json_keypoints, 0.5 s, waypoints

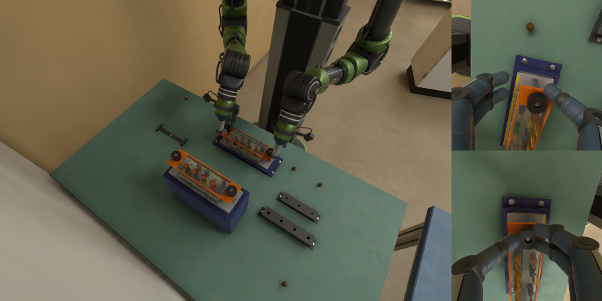R 400 -43 88, -3 0 -100, -99 -13 3, 16, tips 0 -17 144, 12 16 146, -12 16 146. L 381 156 85, -1 0 -100, 99 12 0, 44, tips 0 31 145, 12 -30 147, -12 -30 147. Base. Camera 825 255 763, -43 -31 -85, -56 83 -2
{"right": {"points": [404.0, -42.9, 207.9, 417.8, -41.0, 87.4, 382.4, -45.7, 88.6], "thumb": [0.0, -17.2, 144.4], "index": [11.5, 15.7, 146.3], "middle": [-11.5, 15.6, 146.1]}, "left": {"points": [381.9, 156.0, 205.0, 412.9, 160.0, 84.8, 349.7, 152.5, 85.2], "thumb": [0.0, 30.6, 145.2], "index": [11.5, -30.0, 147.0], "middle": [-11.5, -30.5, 146.6]}, "base": [0.0, 0.0, 0.000]}

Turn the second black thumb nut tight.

{"right": {"points": [404.0, -41.7, 206.1, 410.6, -40.7, 85.9, 389.6, -43.5, 86.5], "thumb": [0.0, 4.2, 135.1], "index": [11.5, -2.6, 139.1], "middle": [-11.5, -4.0, 137.5]}, "left": {"points": [379.3, 128.4, 205.1, 410.7, 132.8, 84.9, 346.8, 125.2, 85.2], "thumb": [0.0, 30.8, 145.3], "index": [11.5, -30.1, 146.9], "middle": [-11.5, -30.6, 146.5]}, "base": [0.1, 0.0, 0.000]}
